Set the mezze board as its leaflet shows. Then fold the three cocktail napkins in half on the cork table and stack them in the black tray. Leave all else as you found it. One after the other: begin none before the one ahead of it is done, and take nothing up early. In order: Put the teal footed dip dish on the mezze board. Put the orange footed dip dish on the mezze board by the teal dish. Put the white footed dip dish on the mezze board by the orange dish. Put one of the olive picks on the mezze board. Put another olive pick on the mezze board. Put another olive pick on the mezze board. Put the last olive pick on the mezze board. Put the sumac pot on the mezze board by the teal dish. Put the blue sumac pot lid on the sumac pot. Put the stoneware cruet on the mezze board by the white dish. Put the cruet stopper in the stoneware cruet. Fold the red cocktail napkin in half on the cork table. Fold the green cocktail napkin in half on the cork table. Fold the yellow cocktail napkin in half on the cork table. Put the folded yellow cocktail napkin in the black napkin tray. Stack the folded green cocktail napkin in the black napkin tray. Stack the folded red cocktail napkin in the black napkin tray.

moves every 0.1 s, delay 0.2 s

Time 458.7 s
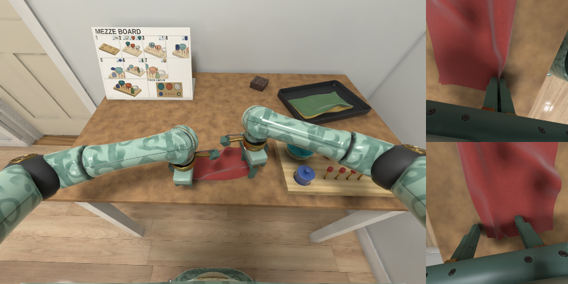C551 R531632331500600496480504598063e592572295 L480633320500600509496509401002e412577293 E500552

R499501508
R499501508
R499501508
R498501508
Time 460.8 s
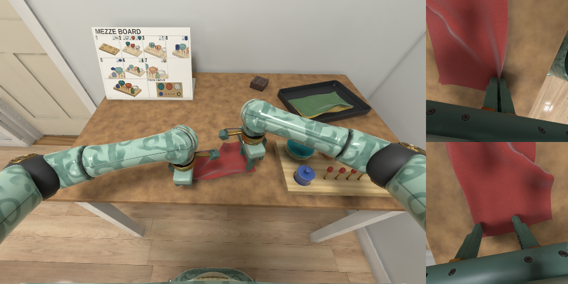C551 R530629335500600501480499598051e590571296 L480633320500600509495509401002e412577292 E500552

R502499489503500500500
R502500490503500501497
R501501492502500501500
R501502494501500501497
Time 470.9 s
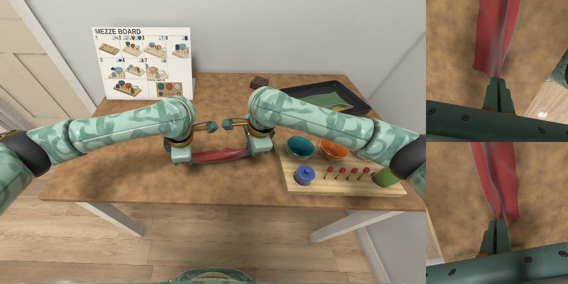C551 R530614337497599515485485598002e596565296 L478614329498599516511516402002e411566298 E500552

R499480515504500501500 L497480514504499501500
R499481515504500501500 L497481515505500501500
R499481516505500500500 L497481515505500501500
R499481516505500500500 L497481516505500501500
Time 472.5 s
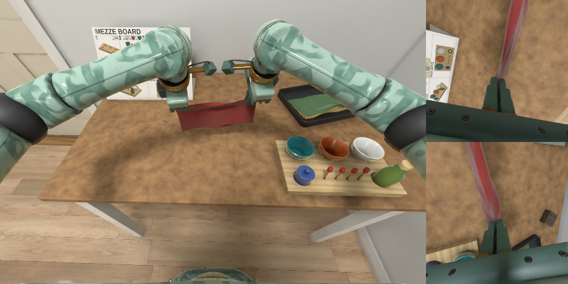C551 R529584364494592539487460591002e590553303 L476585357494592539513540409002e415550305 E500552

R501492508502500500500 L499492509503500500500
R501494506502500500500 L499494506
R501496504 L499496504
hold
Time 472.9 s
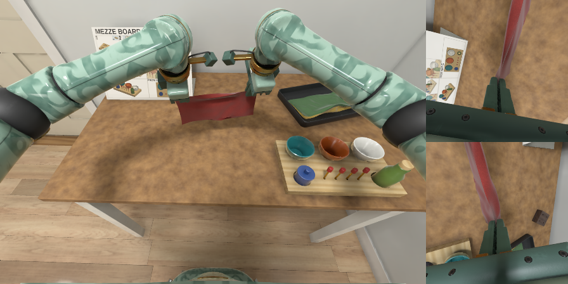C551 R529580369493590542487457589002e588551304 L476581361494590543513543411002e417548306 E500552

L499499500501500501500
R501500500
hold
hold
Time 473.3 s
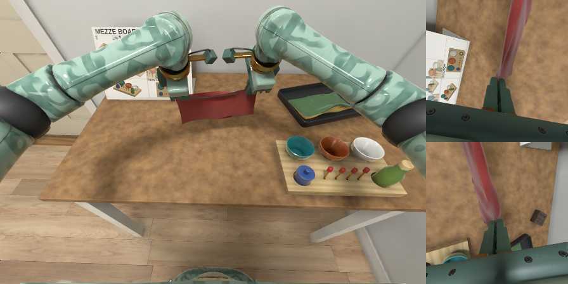C551 R529580370493590543487457589002e588551304 L476580362494590543512544411002e417548306 E500552

hold
hold
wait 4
B501497500
B503490500
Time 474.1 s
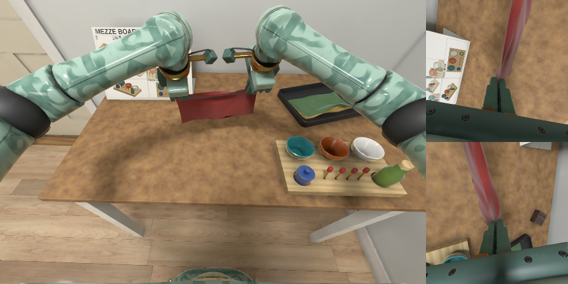C551 R529580370493590543487457589002e588551304 L476580362494590544512544411002e417548306 E500552

B507481501
B510471501
B513462501
B515454501
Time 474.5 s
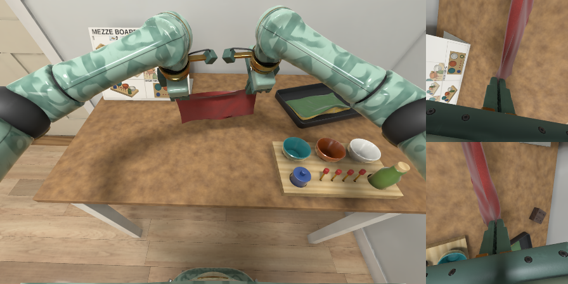C551 R529580370493590543487456589002e587551304 L476580362494590544513544411002e416548306 E500552

B518448501
B520443501
B521438501
B522435501
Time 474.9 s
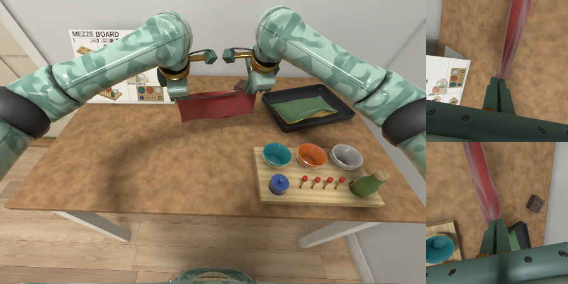C551 R529580370493590543487456589002e585551303 L476580362494590544513544411002e415548305 E500552

B523433502
B523433502
B523434501
B522436501
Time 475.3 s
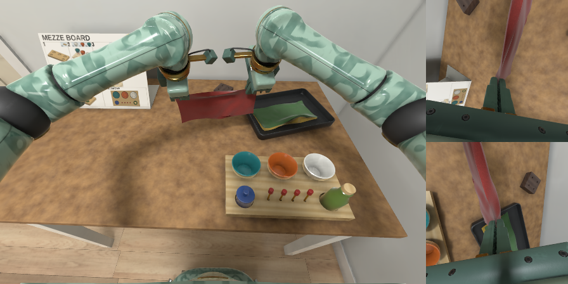C551 R529580370493590543487456589002e584551303 L476580362494590544512544411002e414548305 E500552

B521439501
B519444501
B517451501
B514458501
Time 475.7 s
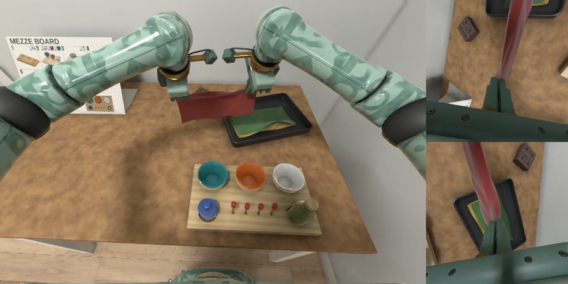C551 R529580370493590543487457589002e585551303 L476580362494590544512544411002e414548305 E500552

B511466501
B508475501
B506484500
hold
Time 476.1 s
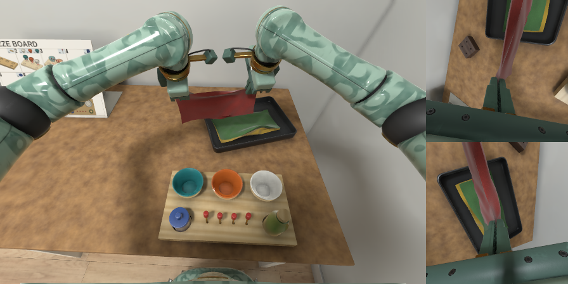C551 R529580370493590543487457589002e586551304 L476580362494590543512544411002e416548306 E500552

hold
hold
hold
hold
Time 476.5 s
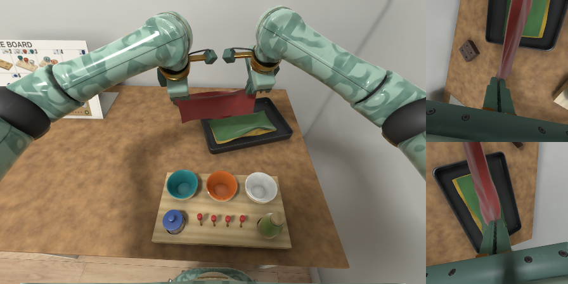C551 R529580370493590543487457589002e588551304 L476580362494590544512544411002e418548306 E500552

hold
hold
hold
R500499499500500500500 L500499499500500500500
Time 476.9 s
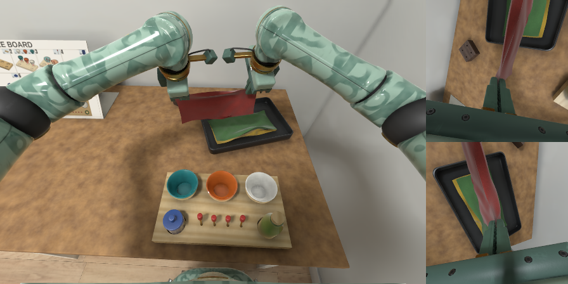C551 R529580370493590543487457589002e588551304 L476580362494590544512544411002e417548306 E500552

hold
hold
hold
hold
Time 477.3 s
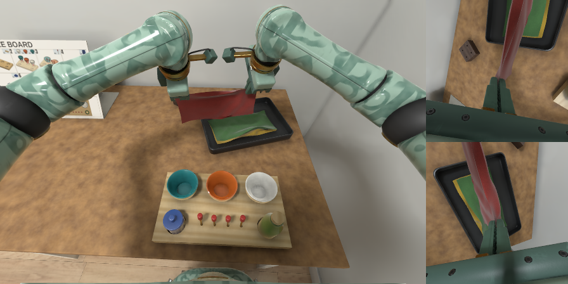C551 R529580370493590543487457589002e588551304 L476580362494590544513544411002e417548306 E500552

hold
hold
R502500501 L501500501
R503501503 L502501502
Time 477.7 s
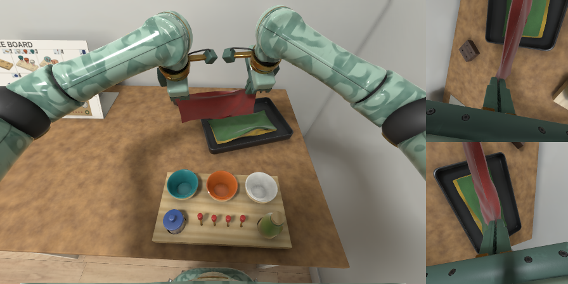C551 R529580370493590543487457589002e588551304 L476580362494590543512544411002e417548306 E500552

R505502505501500500500 L505502504501499500500
R507502507502499500500 L506502506
R509503510 L509502508502499501500
R510503513502499500500 L511503510502499501500
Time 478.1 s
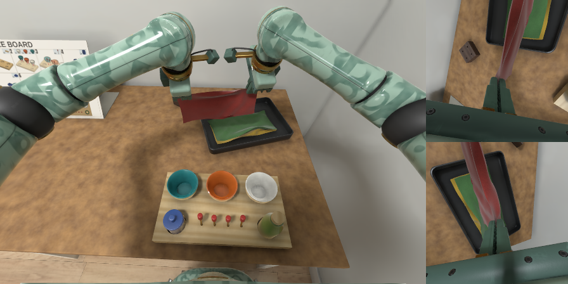C551 R530580371493590543487456589002e588551304 L478581364494590544513544411002e419548307 E500552

R512504515502499500500 L513504512502498501500
R514504517503498500500 L515505514503498500500
R514504517503498500500 L515505514503498500500
R514505517503499500500 L515505514503499501500
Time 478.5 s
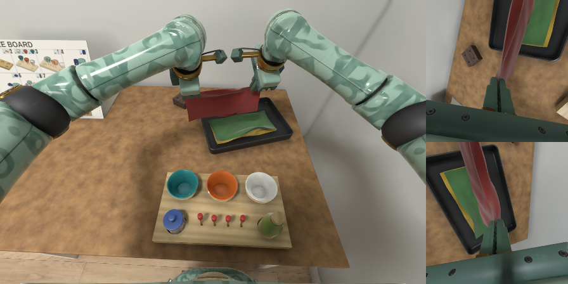C551 R534582377492589545485454588002e589552303 L483582368492589546515546413002e425549308 E500552

R514505517503499500500 L515504515503498501500
R515505517503498500500 L516504515503498500500
R515504518503498500500 L516504515503498500500
R514504517503499501500 L516505515503499500500
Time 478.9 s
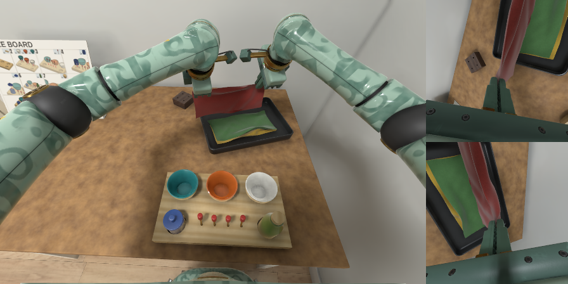C551 R540584385490587548483451585002e589554303 L489585375490587548517549415002e434549309 E500552

R513504517503499501500 L515505515503498501500
R513505517503498500500 L515506515503498501500
R512508517503498500500 L514507515504499500500
R510510517503499500500 L511510515504499500500
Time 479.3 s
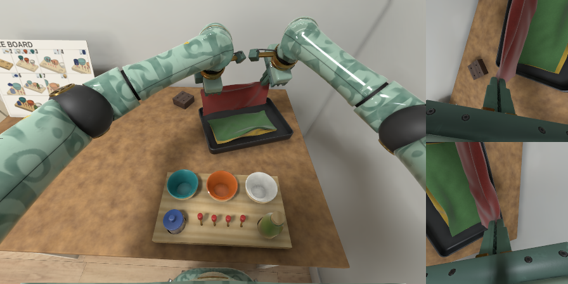C551 R546586392488585551482447583002e589555303 L495587381488585551518552417002e444549309 E500552

R507512517504500500500 L508513514504499501500
R505513515504500501500 L506514514504500501500
R504514513504500501500 L504514513
R502512511 L502512511503500500500
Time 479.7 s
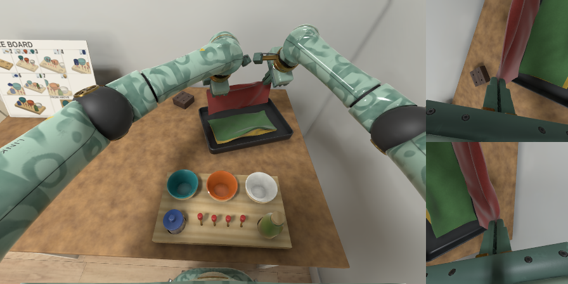C551 R550591400487583555481444581002e586556304 L499592388486583555519556420002e454549308 E500552

R501510509502500500500 L501510508503500500500
R501508507502500500500 L501508507
R501506504502500500500 L501506505
R501504502 L501503502501500500500
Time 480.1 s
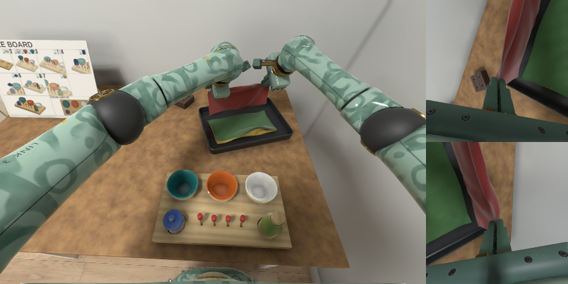C551 R551597404486581557481441579002e582557304 L500597392486581558519559422002e459550307 E500552

R500501501501500500500 L500501500
L500500500
hold
hold
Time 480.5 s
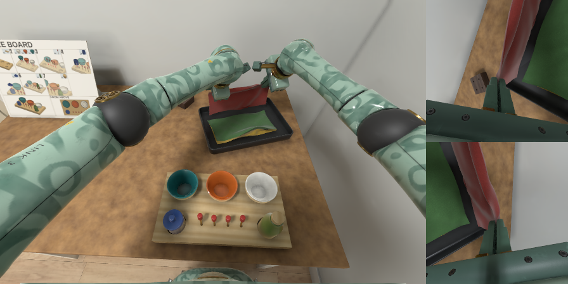C551 R551598405486580559481440578002e581558304 L500599393486580558519560422002e461551306 E500552

hold
hold
hold
L500499498
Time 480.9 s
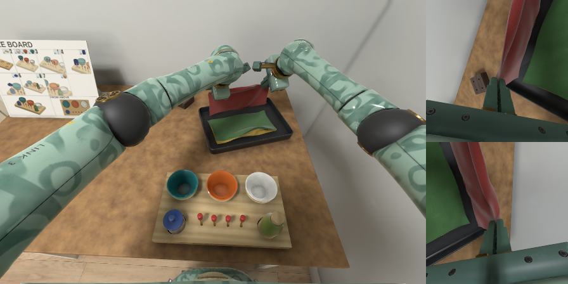C551 R551598405486580559481440578002e581558304 L500599393486580558519560422002e462550306 E500552

hold
hold
hold
hold
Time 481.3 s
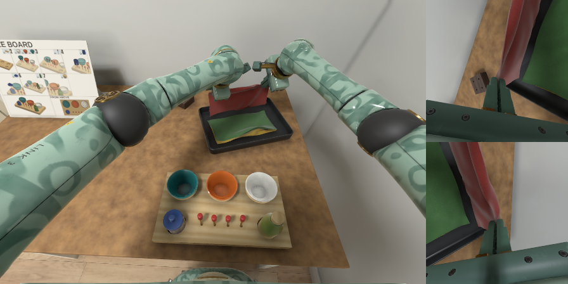C551 R551598405486580559481440578002e581558304 L500599393486580558519560422002e461551306 E500552

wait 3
R500500499
R500501499 L500501499
R500503498 L500503498
R500505496499500500500 L500505496
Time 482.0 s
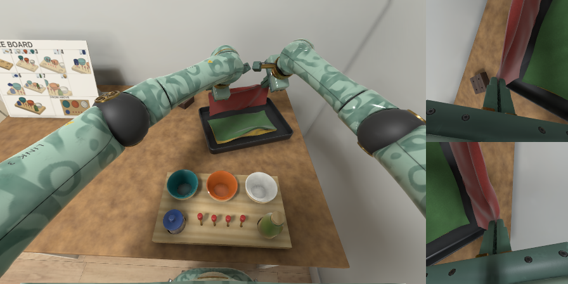C551 R551598405486580559481440578002e581558304 L500599393486580558519560422002e461551306 E500552

R500507494 L500507494
R500509491499500500500 L500510491499500500500
R502511489 L501511489498500500500
R503511486499500500500 L502511486
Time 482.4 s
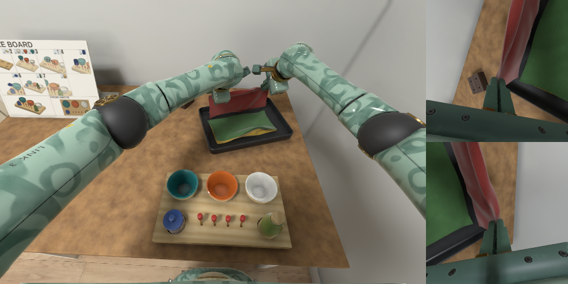C551 R551601404486580558481440578002e582559304 L500601392486580558519560422002e460552306 E500552

R503510484499500500500 L503510484499500500500
R503510483498500500500 L503509483499500500500
R504510483 L504509483498500499500
R504510483498500499500 L504509484498500499500
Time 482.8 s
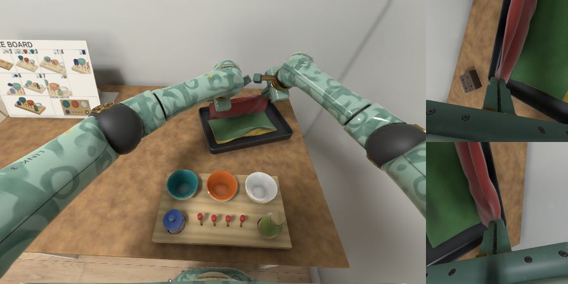C551 R552606398487581557481442579002e587563301 L501606386486581557519558421002e456556306 E500552

R504510483498500499500 L504510483498500500500
R503510484497500500500 L503510483498500500500
R504511484497500500500 L503511484497500499500e495505499
R504512484 L503512485497500499500
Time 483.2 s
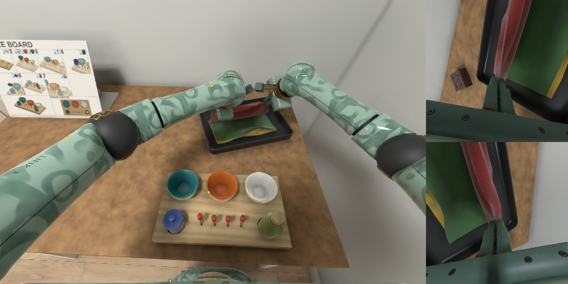C551 R554610391488583555481444581002e593566297 L503611379487583555519556419002e454560305 E500552

R504512485498500499500 L504512485
R503512485 L503512485498500500500
R503512486498500499500 L503512485498500500500
R503513486498500500500 L503513486498500500500
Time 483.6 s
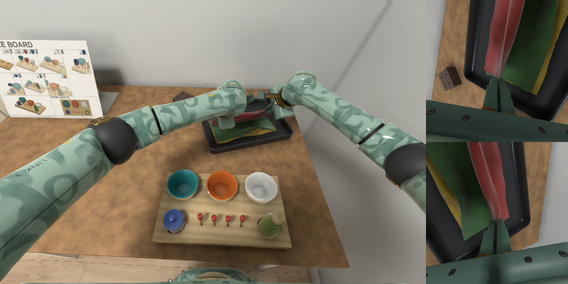C551 R556615385488585552481447582002e597569293 L505616373488585552519553418002e452563305 E500552

R503513486498499500500 L503513486
R503513487 L503513487498500499500
R502512488499500500500 L502512489
R502510491 L501510491
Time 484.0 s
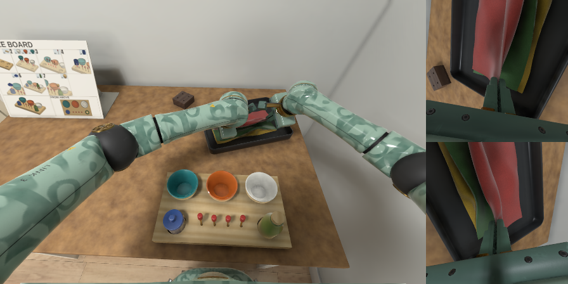C551 R557621379488586550480449584002e600571290 L506622367488586550519551416002e451567303 E500552

R502508492 L501508492
R501506494 L501506494
R501504496 L501504496
hold
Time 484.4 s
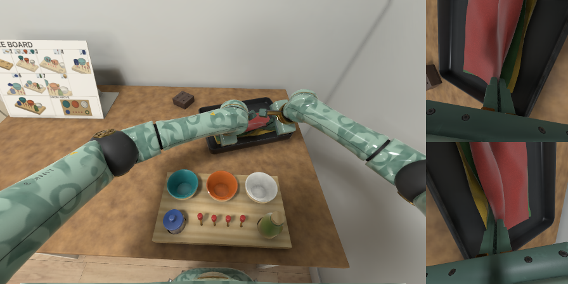C551 R558625375488586549480449584002e602573287 L507626363488586549520550416002e451569302 E500552

hold
hold
R500499499499500499534 L500499498499500500534
R500498498498500499500 L500499498498500500500
R500498497497500499500 L501498497497500499500
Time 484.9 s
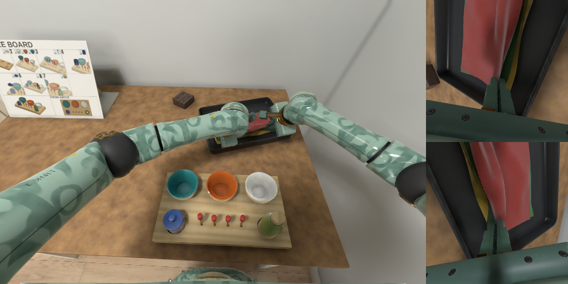C551 R558626375488586549480450584002e602574286 L507627363488587549520550416002e451570302 E500552

R501497496495500499500 L501497496496500499500
R501497496495500499500 L501497495495500499500
R501497496495500499500 L501497496495500499500
R501498496496500499500 L500498497496500499500
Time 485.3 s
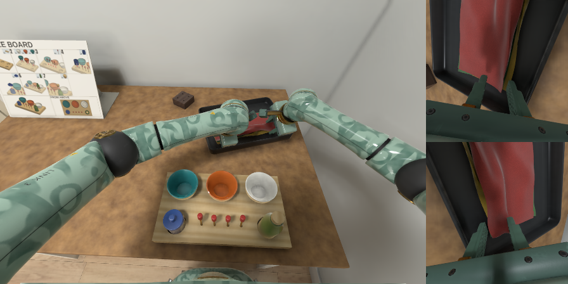C551 R558625374490589544479455587036e602573288 L507626361489589544520546413036e451570302 E500552

R500498497 L500497497
R500495498499500500500 L500495498499500500500
R501491497499500500500 L500491497499500500500
R502484496499500499500 L501485496498500500500
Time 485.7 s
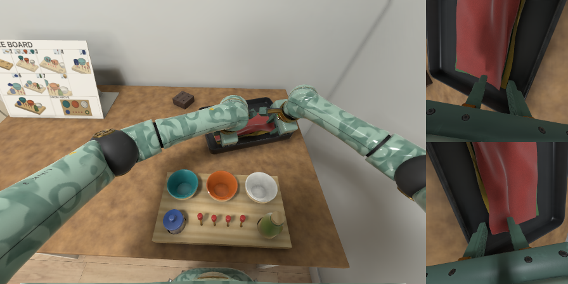C551 R559625372490591540479459589036e601572289 L508625360490591540521541411036e451569302 E500552

R502479495498500499500 L500479495
R504474495 L498474493499500499500
R507472496 L495472492e489488507
R508471496499500500500 L494470492499500500500
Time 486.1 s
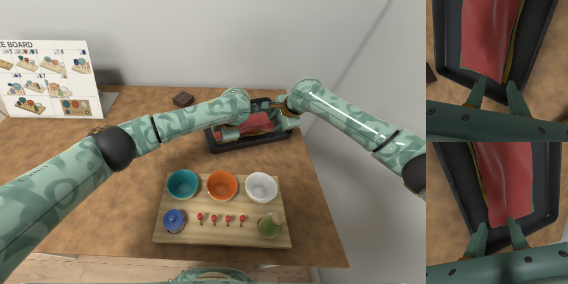C551 R559618371491592538479461590036e603569289 L508618359490592538521540411036e450567303 E500552

R509471496 L494471492
R508473496499500500500 L494473493499499500500
R508476497 L494477494499499500500
R505482497 L496482495499500500500
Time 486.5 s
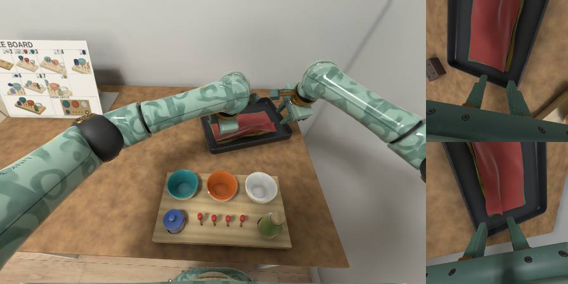C551 R563606369491592537478462590036e607564289 L505606355491592538521539410036e445562306 E500552

R504488498 L497489497
L498494499
R500498500
hold
